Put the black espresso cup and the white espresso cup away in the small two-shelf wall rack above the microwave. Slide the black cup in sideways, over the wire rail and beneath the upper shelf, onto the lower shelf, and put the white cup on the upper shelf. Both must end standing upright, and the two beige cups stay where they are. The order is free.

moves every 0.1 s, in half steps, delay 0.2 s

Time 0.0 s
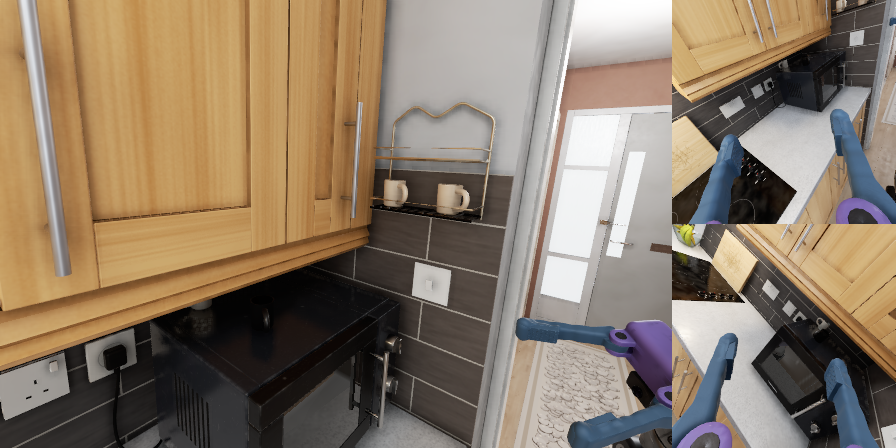C511 R559549321403521514506465593100e631608346 L454546191487519597599500514100e459613118

hold
R500494500 L500494500
R500482500e500482500 L500482500e500482500
R500466500e498466500 L500466500e500466500
R500454500e504452499 L500454500e500452498
R500452500e509450498 L500452500e501452494
R500454500e504454499 L500454500e501454496
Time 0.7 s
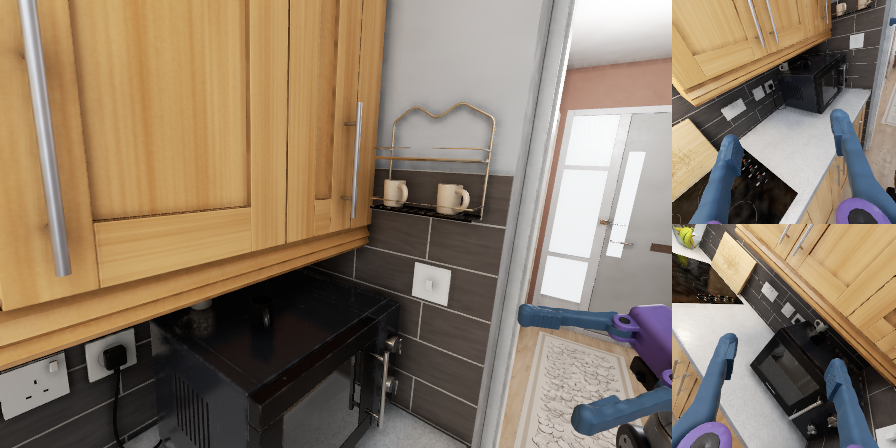C511 R559542321403521514506465593100e633600346 L454539191487519597599500514100e459606117

R500458500e500460500 L500458500e500460500
R500462500e496462501 L500462500e499462504
R500470500e487472503 L500470500e498472508
R500484500e487488503 L500484500e498486508
hold
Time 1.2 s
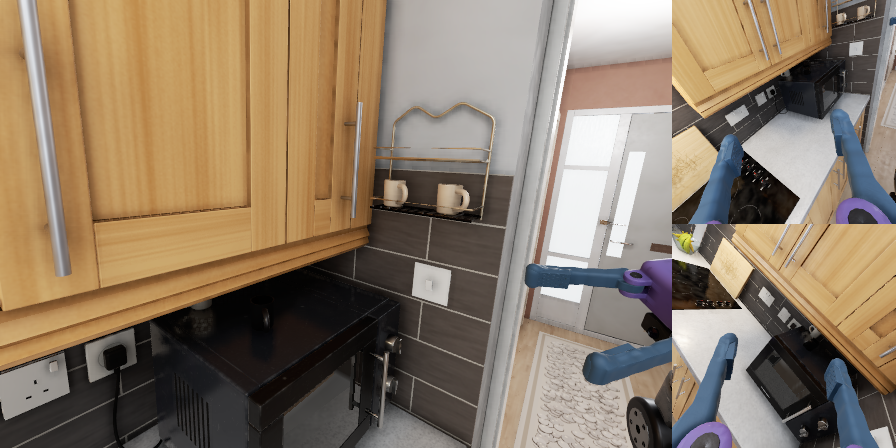C511 R559531321403521514506465593100e632589346 L454528191487519597599500514100e459595117

hold
hold
hold
hold
R499500498500498500500 L500500500
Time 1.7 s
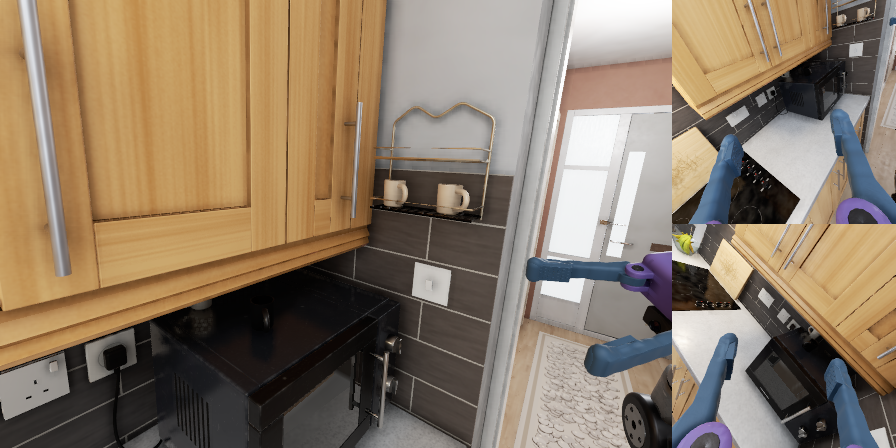C511 R559530321403521514506465593100e631589346 L454528191487519597599500513100e459595118

R494498492502494500500
R487496487504488501500
R481492477503480503500
R475490467505474503500
R470488460507468506500
R468482453506462510500e493498503
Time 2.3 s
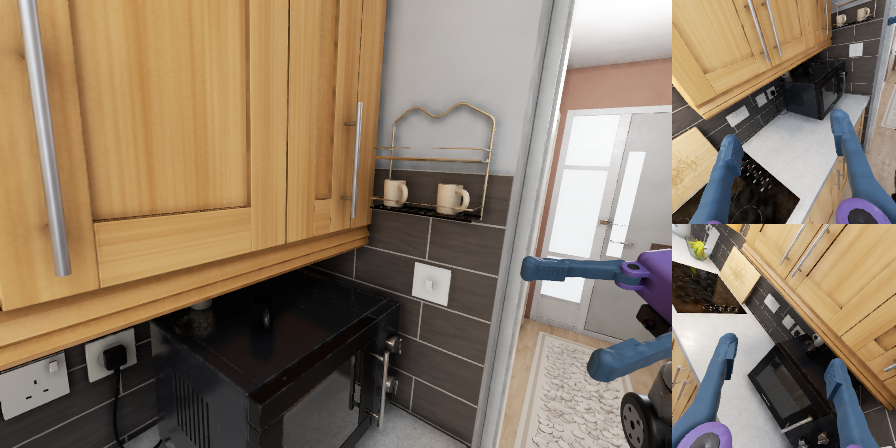C511 R555529317402519503495462592100e630589347 L454528191487519597599500514100e459595118

R469476450505458514500e495500503
R471468448502456519500e489498504
R471462448496456524500e485500505
R471454456493458529500e482502506
R473446467488460534500e482504506
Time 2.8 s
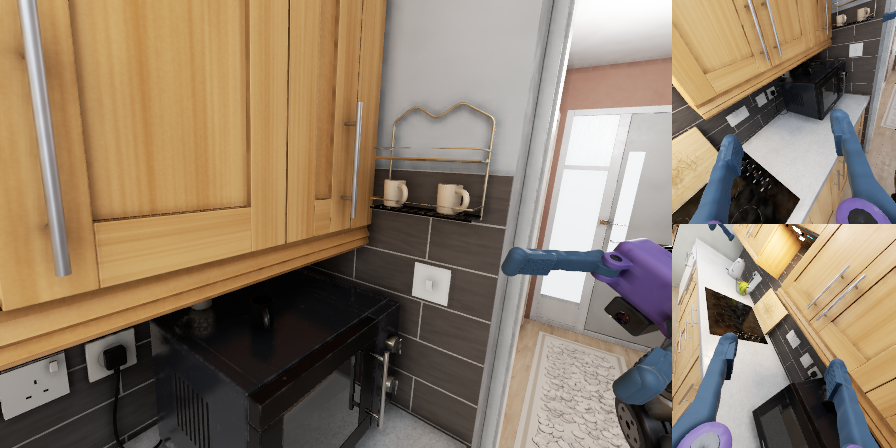C511 R547523303406508467467456584100e628587348 L454527191487519597599500514100e459595118

R473438483481466537500e482502506
R470434503474476539500e480502506
R463436526467486537500e485500505
R453442551463496536500e486498505
R443452575460508532500e486498505
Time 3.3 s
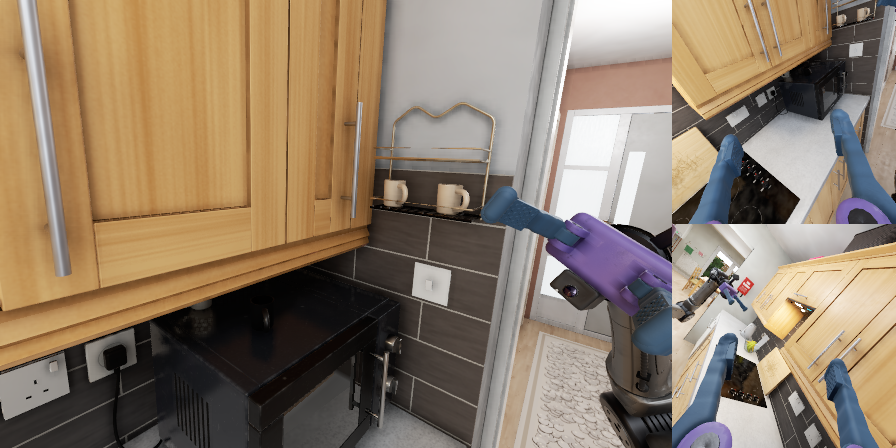C511 R538507298423472443457457579100e624587349 L454528191487519597599500514100e459595118

R434470596455520524500e483498504
R426492614455532516500e489498504
R419518627457540506500
R418544633460546495500e489494504
R420570633462550485500e495490503
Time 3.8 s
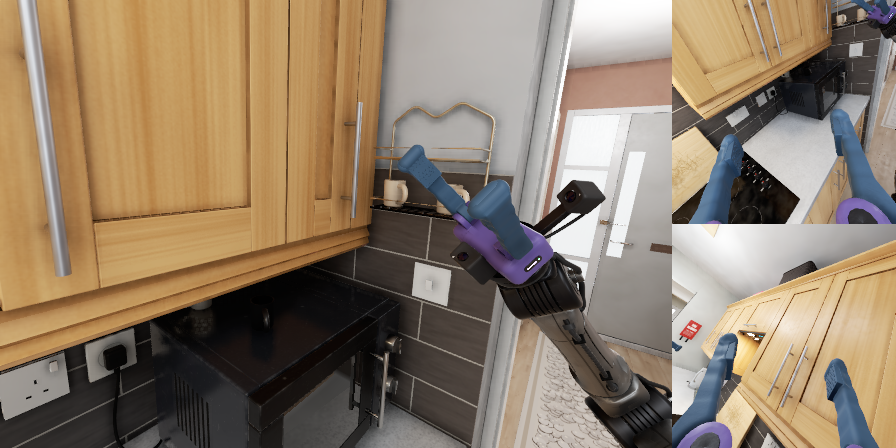C511 R520499323427438474480483596100e619586351 L454528191487519597599500514100e459595118

R427594629468554478500e493492503
R437610619472552471500e493494503
R450620607476548463500e493494503
R463624596480544461500
R475624580485540459500
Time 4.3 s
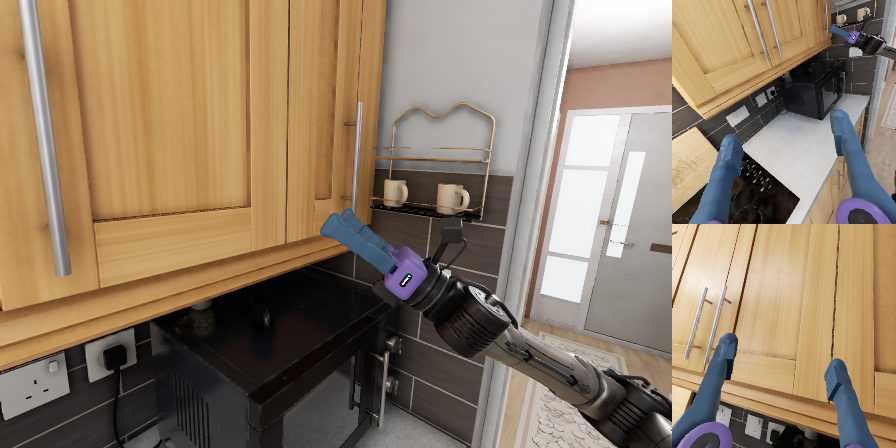C511 R502519355417449524522510597100e617585351 L454528191487519597599500514100e459595118

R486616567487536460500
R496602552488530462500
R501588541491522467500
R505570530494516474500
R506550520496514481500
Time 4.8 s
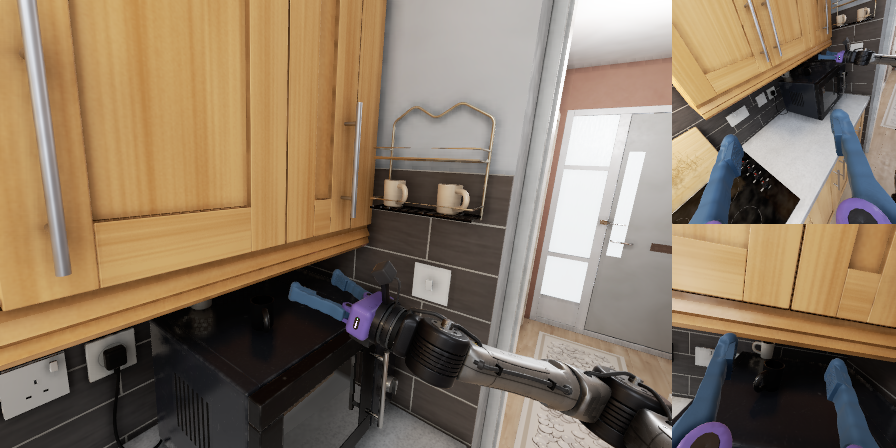C511 R496553377421488560560506580100e615584352 L454528191487519597599500514100e459595118

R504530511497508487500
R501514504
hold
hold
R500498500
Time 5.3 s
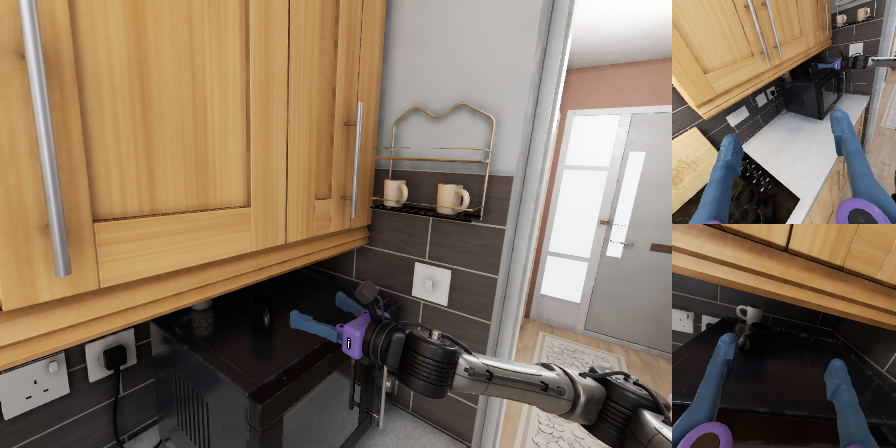C511 R497563381425500567567500575100e615585352 L454528191487519597599500514100e459595118

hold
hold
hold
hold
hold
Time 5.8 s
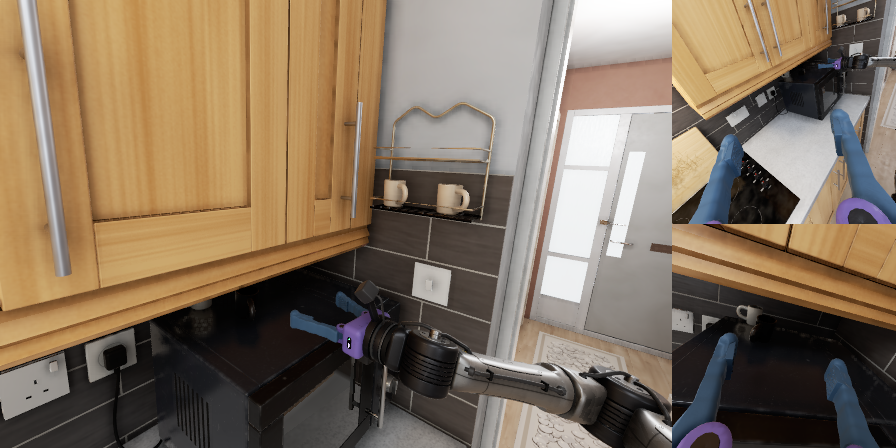C511 R497563381425500567567500575100e615584352 L454528191487519597599500513100e459595118

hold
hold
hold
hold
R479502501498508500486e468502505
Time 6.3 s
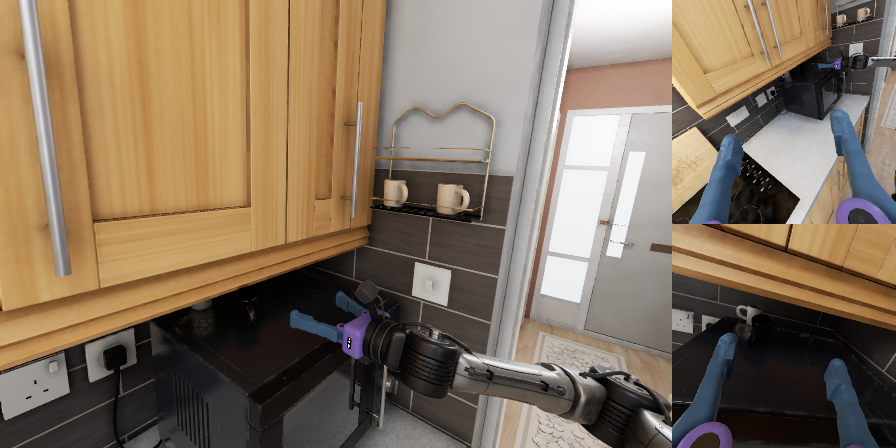C511 R497563381425500567567500575100e615584352 L454528191487519597599500513100e459595118

R457504500496516501463e430508508
R435506497495522505500e398516505
R425508497494526507460
R422508498492528506500
R427510497495526505482
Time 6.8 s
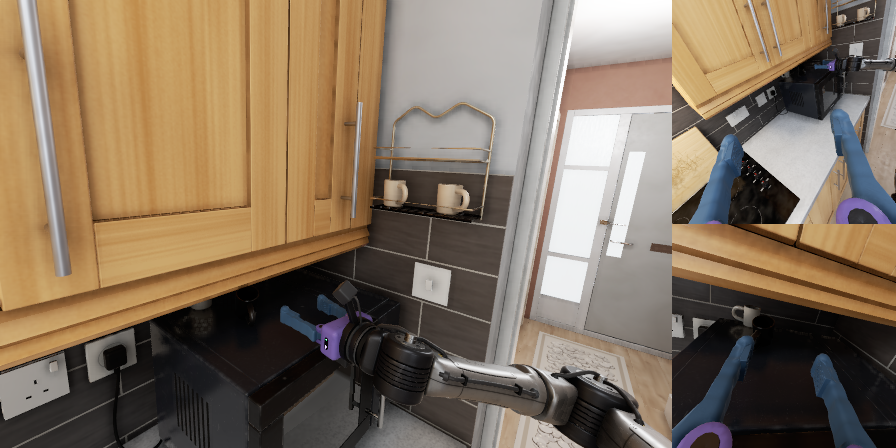C511 R486564381435501576576504565058e594587352 L454528191487519597599500514100e459595118

R439510496497522505500
R458508496497516503500
R480504499498508501500
R494502501
hold
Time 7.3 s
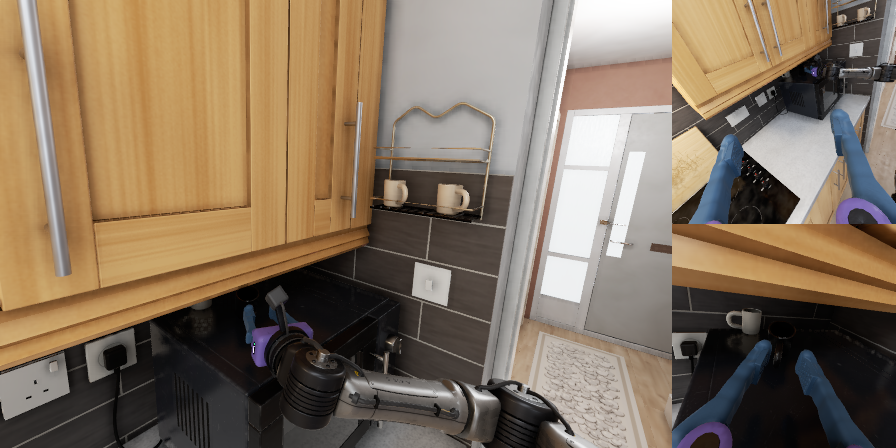C511 R470566380451502587587510549030e572589347 L454528191487519597599500514100e459595118

hold
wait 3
R501500502
hold
hold
hold
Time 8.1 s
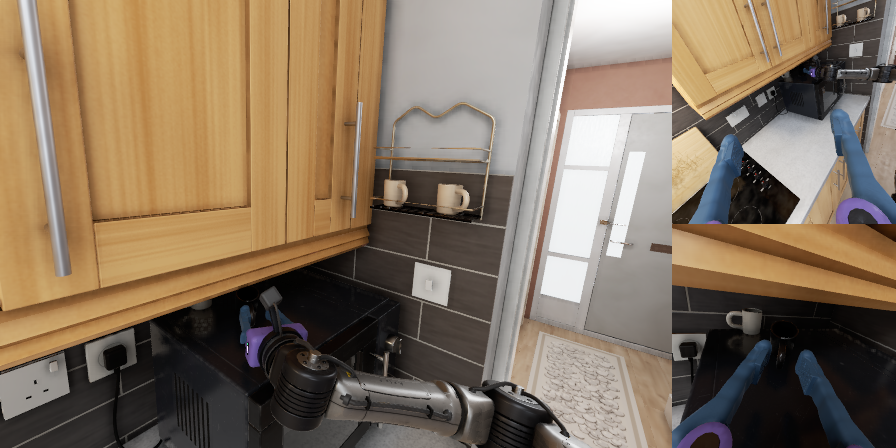C511 R470567381451502587587510549030e572589347 L454528191487519597599500514100e459595118

R489504520501500504492
R478506540500502508491
R476504542
R479500536
R483498529
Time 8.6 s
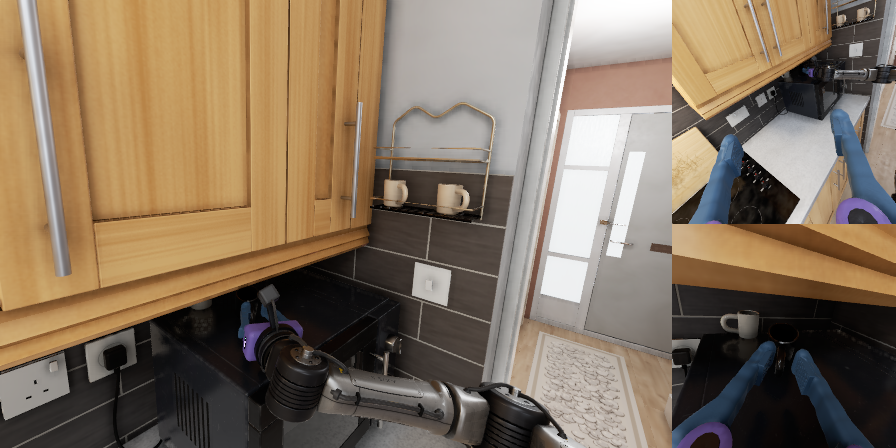C511 R466568387452500588587513548021e569589346 L454528191487519597599500514100e459595118

R486500523
R490500518
R492500517
R493498513
R493500511
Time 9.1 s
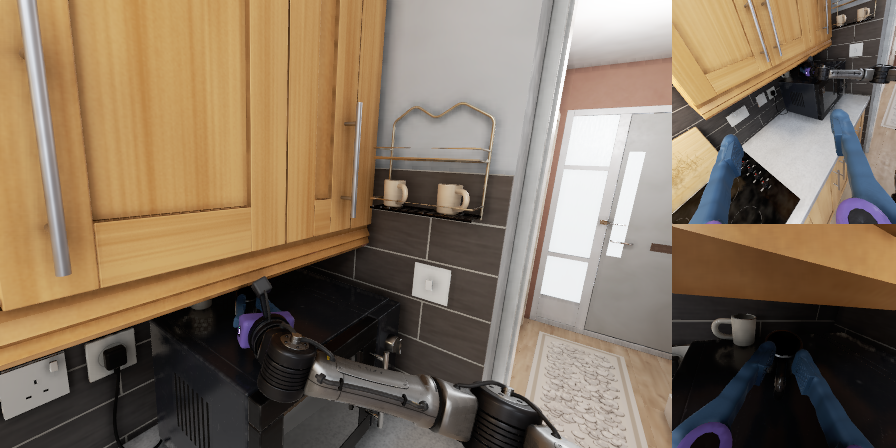C511 R462567394452500588587513548021e566588345 L454528191487519597599500514100e459595118

R494500507
R497502505
R501504496499498494500
R507508489499498485500
R510510484499500479500
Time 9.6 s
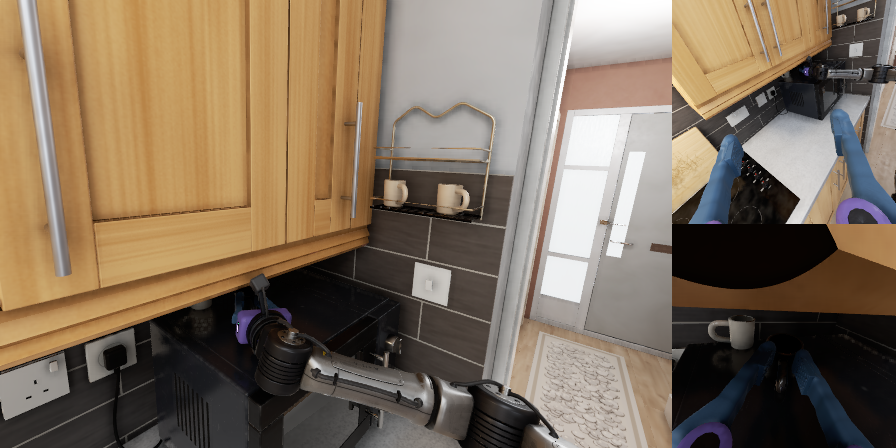C511 R461568395451501587587512548021e566587345 L454528191487519597599500514100e459595118

R510512482499500477500
R507508487499500485500
hold
hold
hold
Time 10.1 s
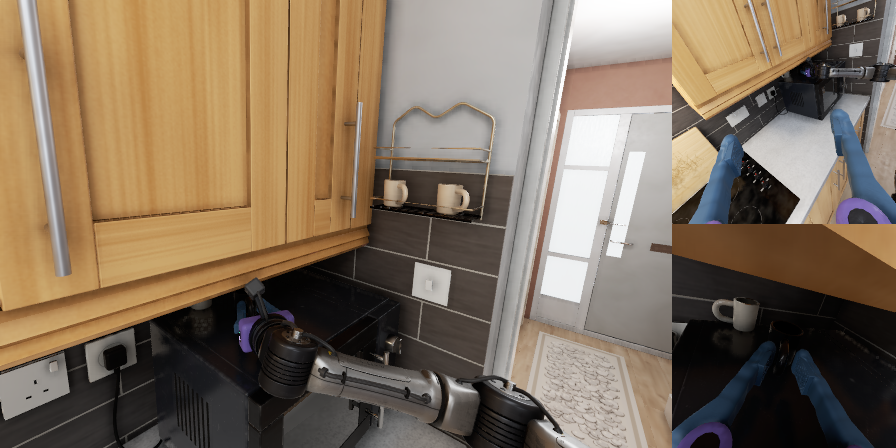C511 R463570392452509587588500548021e567586346 L454528191487519597599500513100e459595118

hold
hold
hold
R499498498
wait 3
R500500502500502500500
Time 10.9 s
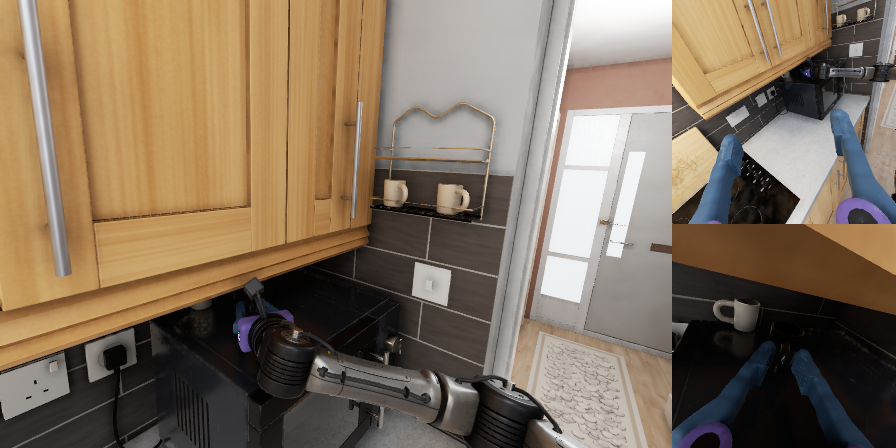C511 R463570392452509587588500548021e567586346 L454528191487519597599500514100e459595118

R500498500500506500479
hold
hold
hold
hold
hold
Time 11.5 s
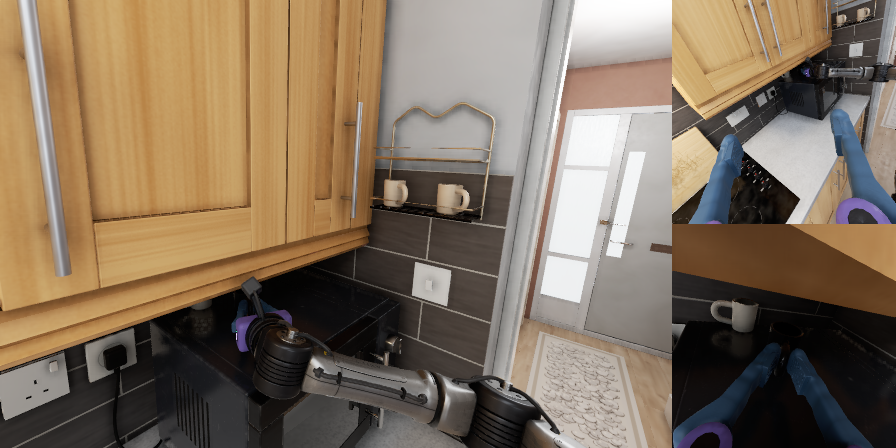C511 R463569392454509588589500546010e566586345 L454528191487519597599500514100e459595118

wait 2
R500488500503498497500
R500478500508494492500
R501478504511490486500
R501488506515488481500
R500490508519486480500
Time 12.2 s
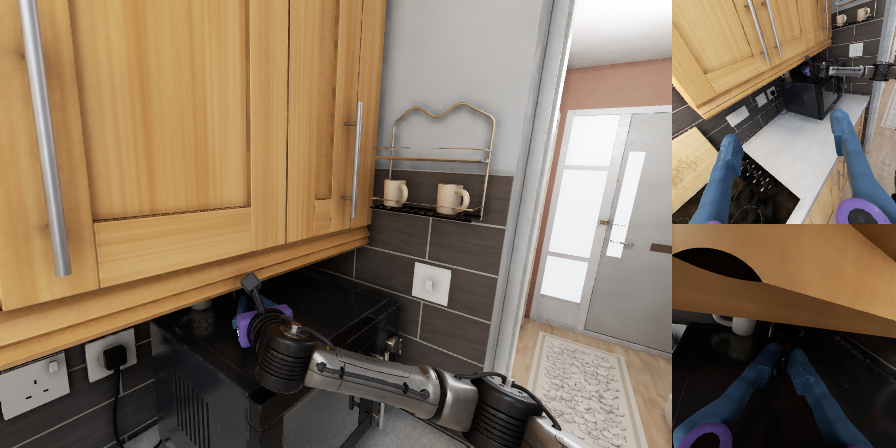C511 R463566392451507587587492549010e567584346 L454528191487519597599500513100e459595118

R498494510520486478500
R498498510520488478500
R498498510521488480500
R497498512521488480500
R497500514523488479500
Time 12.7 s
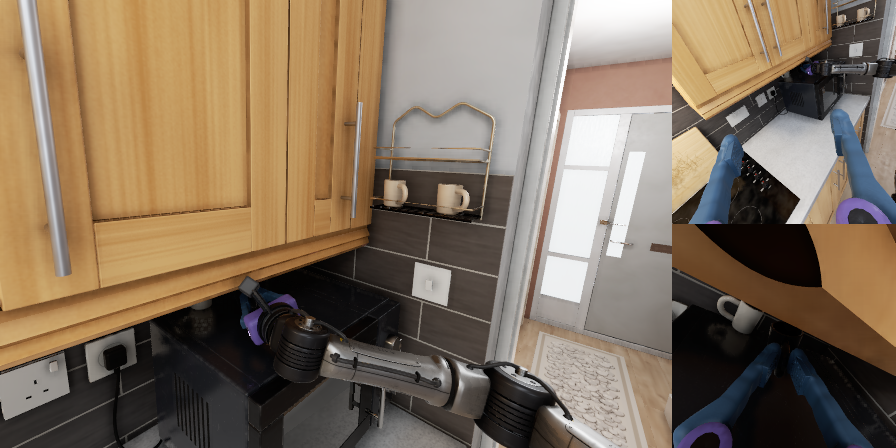C511 R462565395442502581576465555010e573581349 L454528191487519597599500513100e459595118

R497502514523488479500
R495504513523490479500
R490500518523492479500
R484500523522494478500
R479502528520496478500
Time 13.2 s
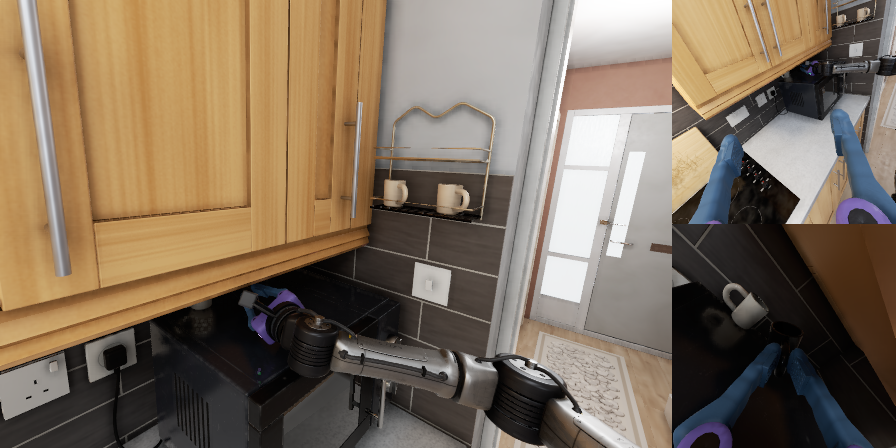C511 R461565399434498575560439551010e576579350 L454528191487519597599500513100e459595118

R474502533517496479500
R468500540511498486500
R466500541501502496500
R465502537490502508500
R468504532482500516500
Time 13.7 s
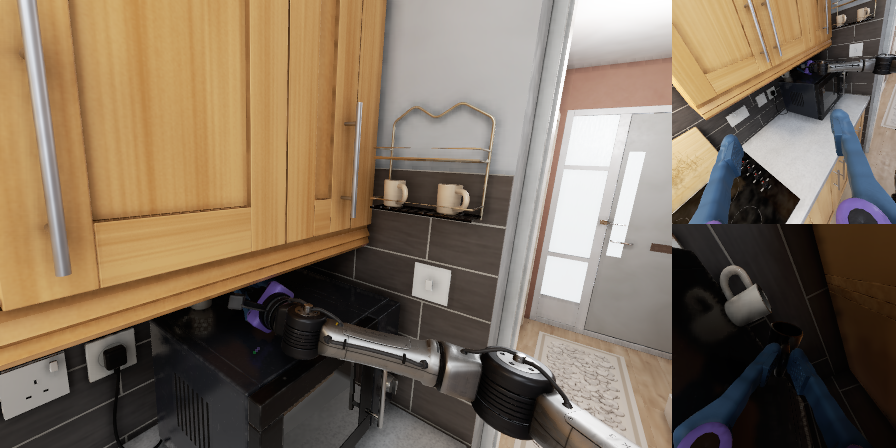C511 R453566409432499573549425544010e567575347 L454528191487519597599500514100e459595118

R478502526477500521500
R485500519476500523500
R489500514474498523500
R489498510472498524500
R490496506472498524500
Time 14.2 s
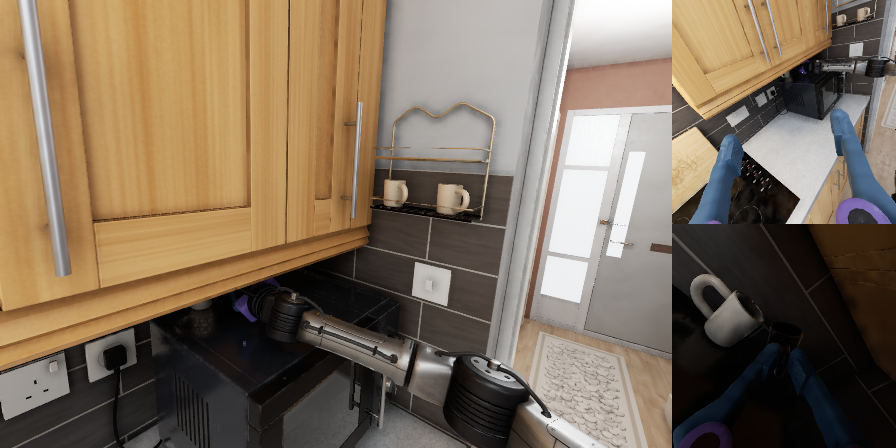C511 R447566415432501573560443557010e558575342 L454528191487519597599500514100e459595118

R492498506472498524500
R492500506472498524500
R492500506472496524500
R493502504472498522500
R495506505475498519500
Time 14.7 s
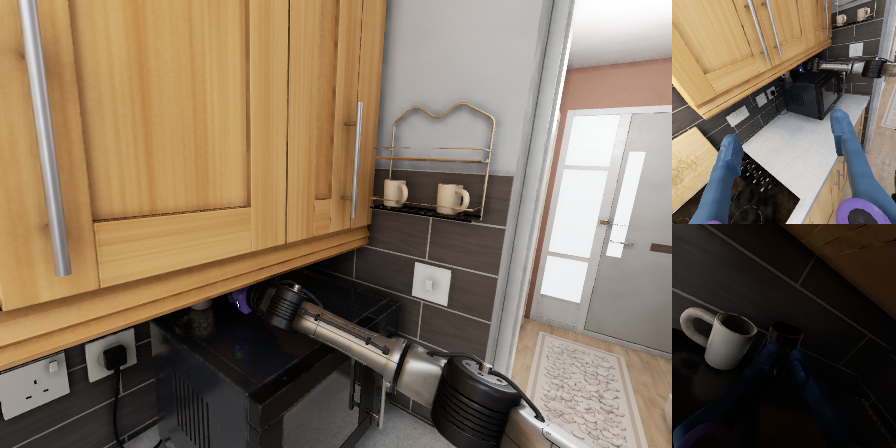C511 R444566417429505570568480571010e552574338 L454528191487519597599500514100e459595118

R490510506480498516500
R490514508485500511500
R495510503
hold
R502500500500500502500
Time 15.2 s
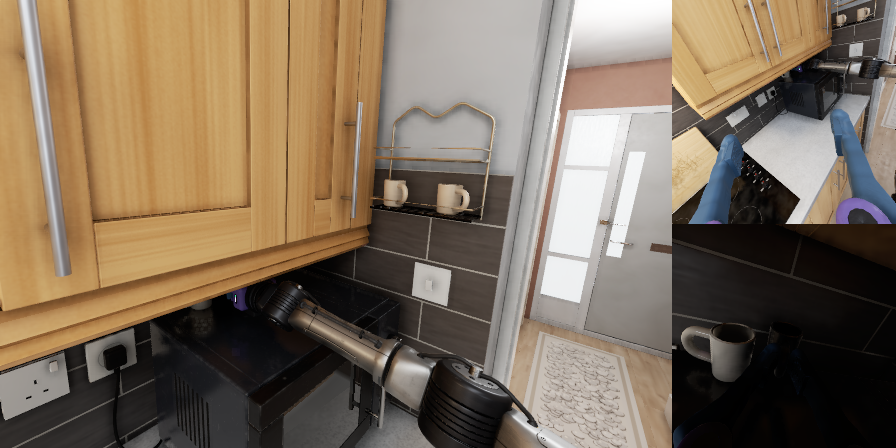C511 R442568419427508568568500573010e547573334 L454528191487519597599500514100e459595118

hold
hold
R492498490500498500500
R486496480500498502500
R483496477498498501500
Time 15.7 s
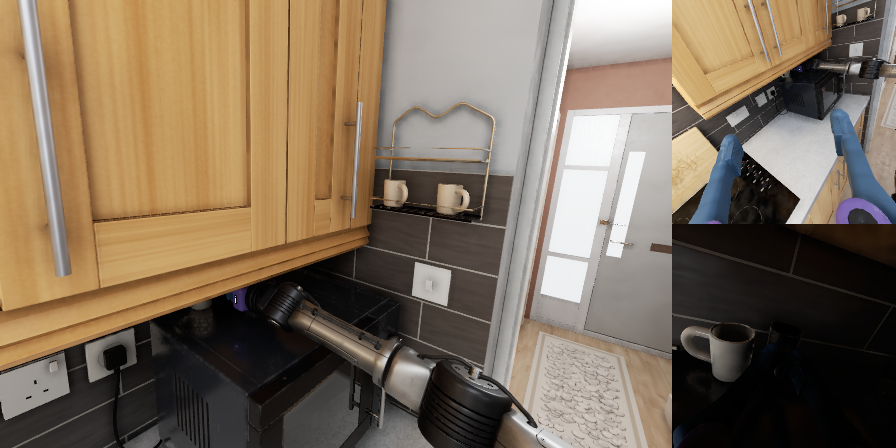C511 R442568418427508568568501573010e547573335 L454528191487519597599500514100e459595118

R483498477498496501500
R489498485
R497500493
R499500487500498500500
R501500478500496500500
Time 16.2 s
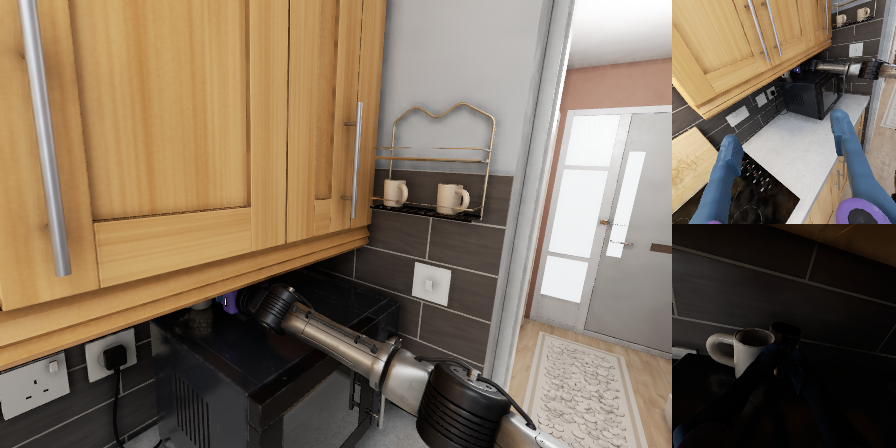C511 R439568414425508566567503575010e547574334 L454528191487519597599500513100e459595118

R502500472
R502500472
R501500471502496500500
R503500478
R514498509500502502500
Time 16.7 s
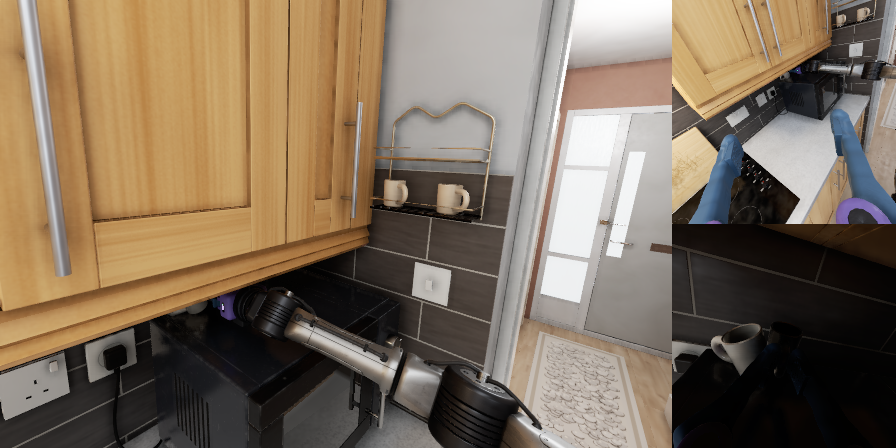C511 R439568406424508564564502576010e553578339 L454528191487519597599500513100e459595118

R520500536500506500500
R515500530500504500500
hold
hold
hold
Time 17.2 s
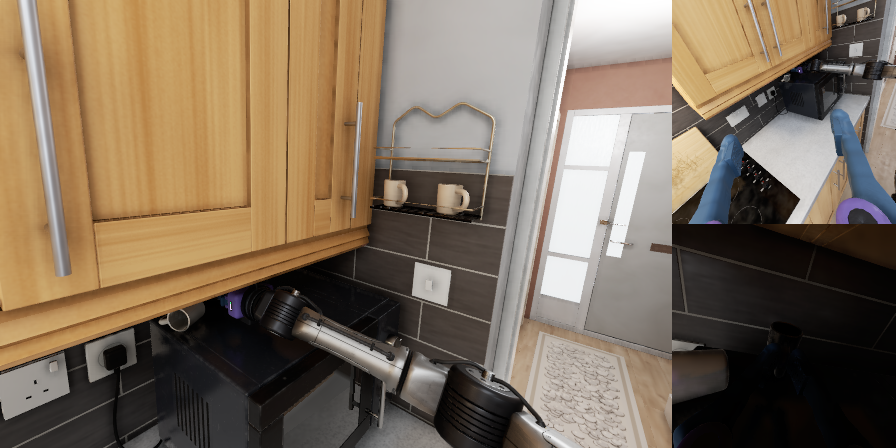C511 R442568410425508566566503575010e555578340 L454528191487519597599500514100e459595118

R500494500505500497500
R498490501512500493500
R498492501517502488500
R498494500522502485500
R498498500527500482500
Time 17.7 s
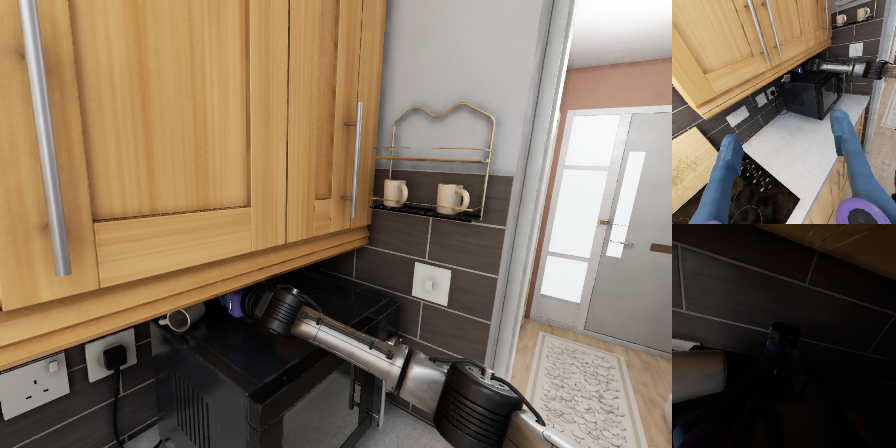C511 R442567411426506567567493574010e554577340 L454528191487519597599500514100e459595118

R500498500530500478500
R502500500530502476500
R502500499528502478500
R503500497528500478500
R505500497528500478500
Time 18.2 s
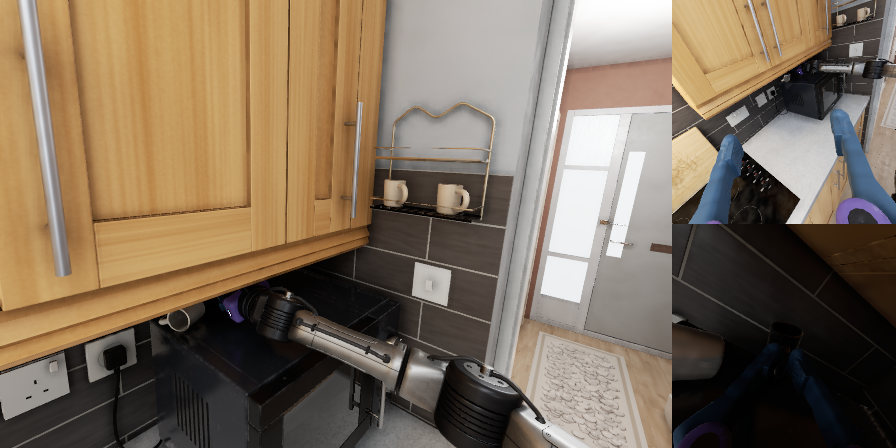C511 R442567411427503569563463568010e554576340 L454528191487519597599500514100e459595118

R507500496525502479500
R506500491523500481500
R511498488523500481500
R518498484523498481500
R528496476518498484500
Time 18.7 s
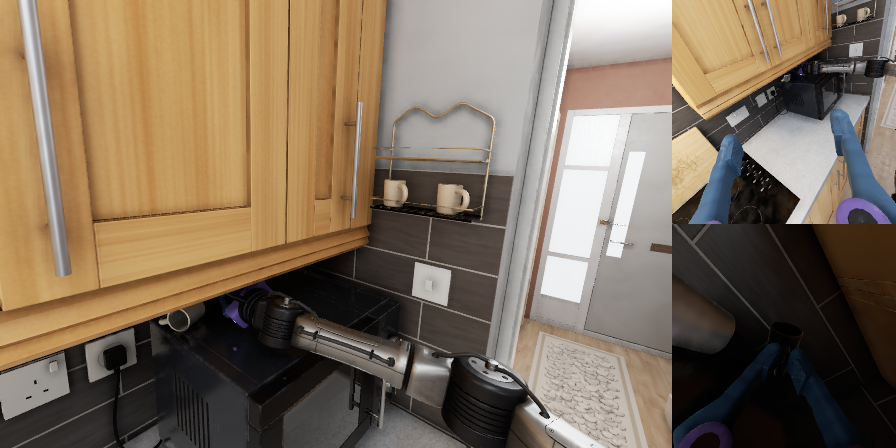C511 R444566409428500570552434554010e558574342 L454528191487519597599500513100e459595118

R536494469513496489500
R542494463504496499500
R546492461494496507500
R546492461483496512500
R544490461475498519500
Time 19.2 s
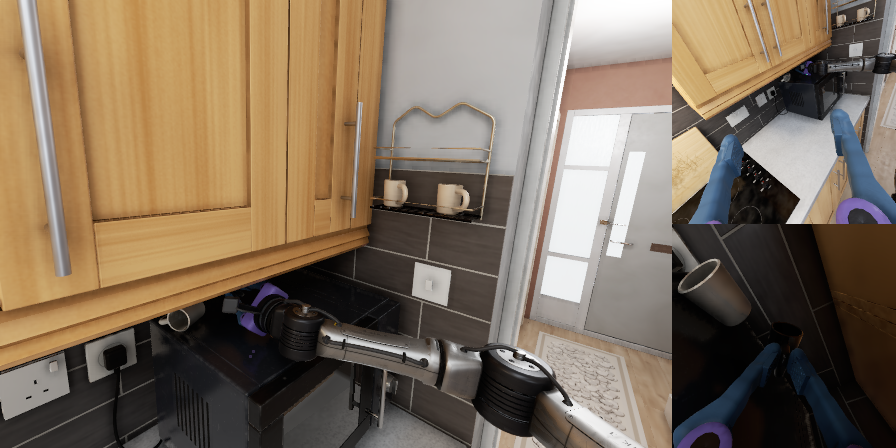C511 R453566401427499568545425548010e570574348 L454528191487519597599500513100e459595118

R542492463470498522500
R536494467470500522500
R537494476470502524500
R537494484470506524500
R540494489470508524500
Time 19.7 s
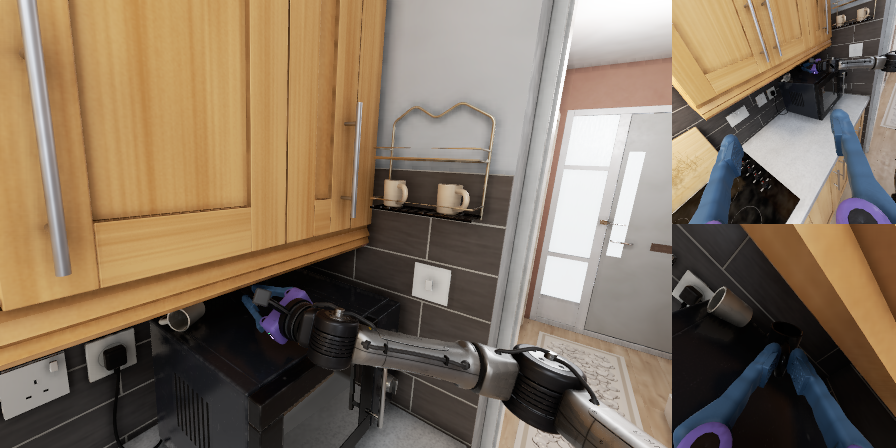C511 R466563390426503567557451566010e586577352 L454528191487519597599500513100e459595118

R540496489470508524500
R542494489472510522500
R542494489474512523500
R550494489474514523500
R559492485477516521500
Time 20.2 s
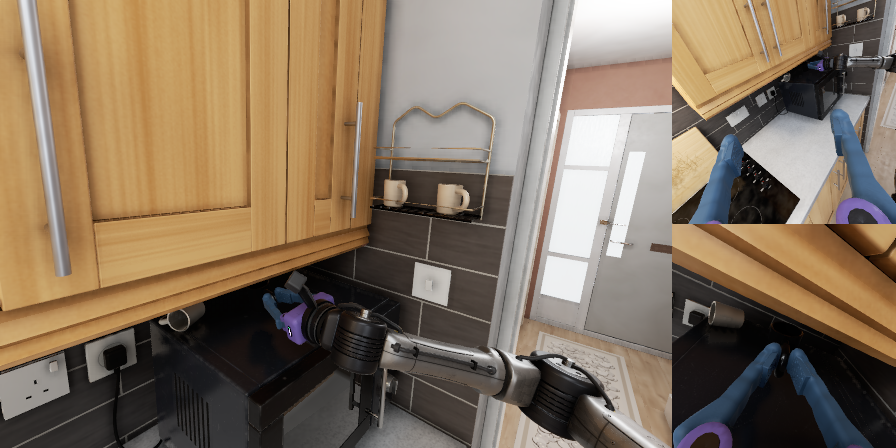C511 R476562387430506571569482570010e591580353 L454528191487519597599500513100e459595118

R574480482487520513500
R585470481495524505500
R578460483500524502500
R566454491500524500500
R561440496500526500500
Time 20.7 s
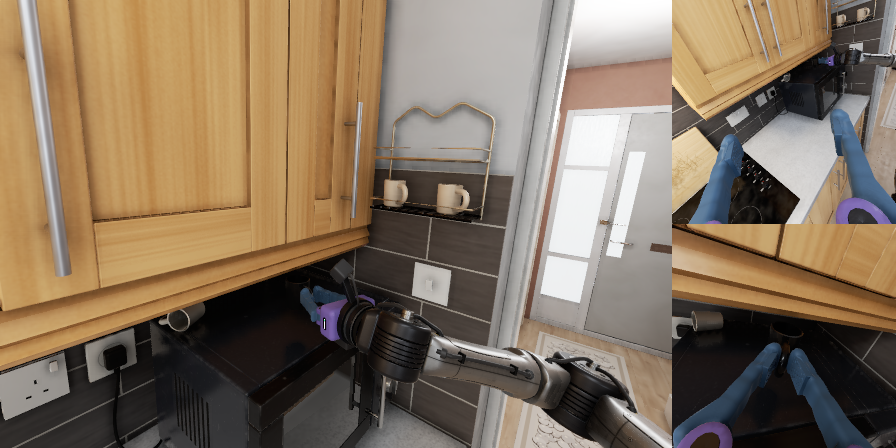C511 R496557383443508582582501557010e600580354 L454528191487519597599500513100e459595118

R564426499500528500500
R566416501500532498500e482458500
R566412501500534498500e476450498
R565410503500536500500
R565410503502538500500
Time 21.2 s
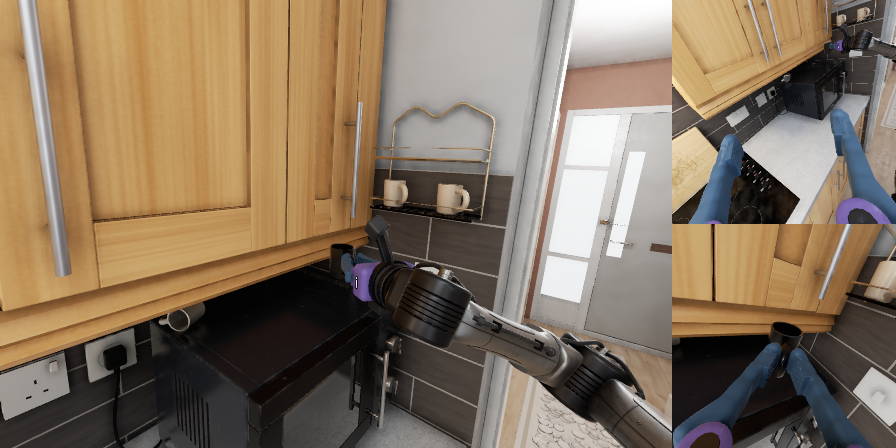C511 R514538382467508594594501534010e600572354 L454528191487519597599500514100e459595118

R565412503502538499500
R561416502500538498500
R545436500500528500500
R529456499502518500500e516436485
R524466502502516499500e542412477
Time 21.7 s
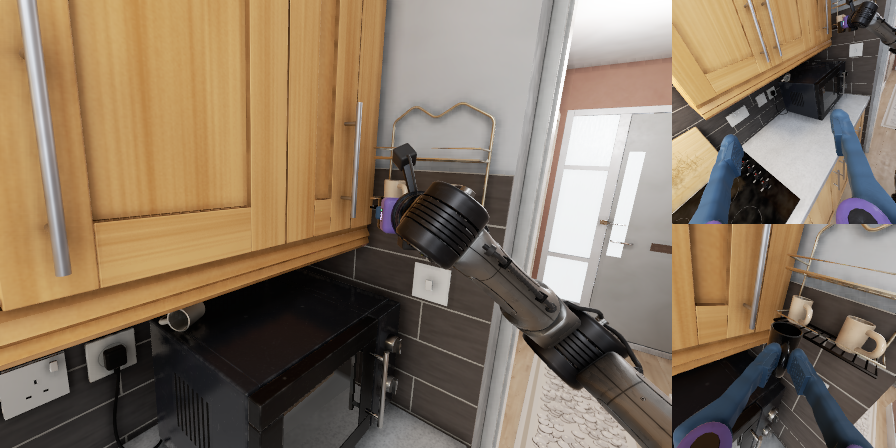C511 R532514382502509600600501498010e591556351 L454528191487519597599500514100e459595118

R530466503500516500500e541416473
R528466502500514502500e532428470
R528464502500516500500e524432467
R528464502500516500500e517440469
R518478500e510468482
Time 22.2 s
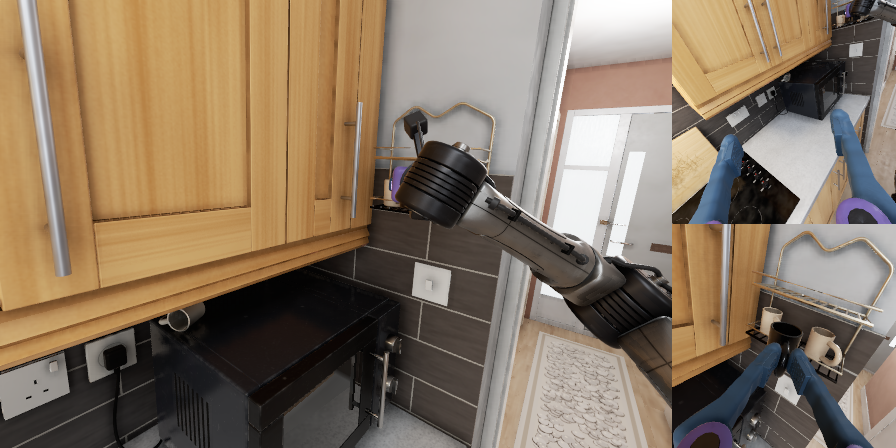C511 R539504383518507598598500482010e600535344 L454528191487519597599500514100e459595118

R506494499500502500500
hold
hold
hold
hold
